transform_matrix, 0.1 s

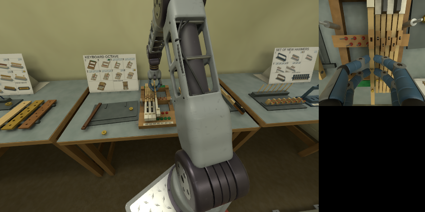R 860 -220 104, -1 0 -100, 50 87 -1, 5, tips 19 -10 146, 18 11 146, -18 11 146, -18 -10 146. Base. Head -35 43. Camera 289 142 542, 60 -42 -68, -58 -82 0
matrix: -0.867 0.498 -0.006 0.860 0.498 0.867 -0.003 -0.220 0.004 -0.005 -1.000 0.104; gripper: 0.005; thumb: 0.019 -0.010 0.146; index: 0.018 0.011 0.146; middle: -0.018 0.011 0.146; ring: -0.018 -0.010 0.146
base: 0.000 0.000 0.000
head: -0.614 0.742

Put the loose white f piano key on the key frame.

matrix: -0.867 0.498 -0.012 0.859 0.498 0.867 0.002 -0.219 0.011 -0.004 -1.000 0.097; gripper: 0.000; thumb: 0.019 0.005 0.139; index: 0.018 -0.011 0.135; middle: -0.018 -0.011 0.135; ring: -0.018 0.012 0.135
